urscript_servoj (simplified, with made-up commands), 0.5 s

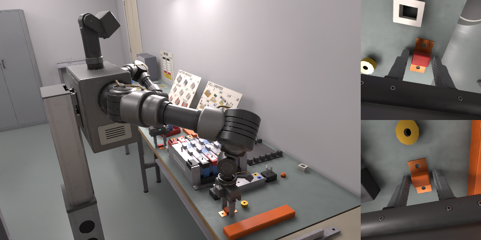R joints 84 58 -124 115 -55 -19 -32, 375 -394 1, 0 0 -100, -10 -99 0, 44. L joints 85 40 -125 118 -56 -20 -113, 390 285 2, 0 0 -100, -100 10 0, 44. Torso joints 836. Base. Camera -150 -1124 726, 41 84 -36, 88 -46 -8
right: servoj([1.4628, 1.0139, -2.1578, 2.0135, -0.9610, -0.3239, -0.5560])
right: rq_move(153)
left: servoj([1.4809, 0.6972, -2.1842, 2.0563, -0.9845, -0.3571, -1.9686])
left: rq_move(153)
set_torso([0.836])
set_base([0.000, 0.000, 0.0000])

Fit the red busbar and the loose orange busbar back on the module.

right: servoj([1.4700, 1.0165, -2.1569, 2.0197, -0.9682, -0.3212, -0.5514])
right: rq_move(221)
left: servoj([1.4890, 0.6962, -2.1862, 2.0625, -0.9876, -0.3534, -1.9615])
left: rq_move(221)
set_torso([0.838])
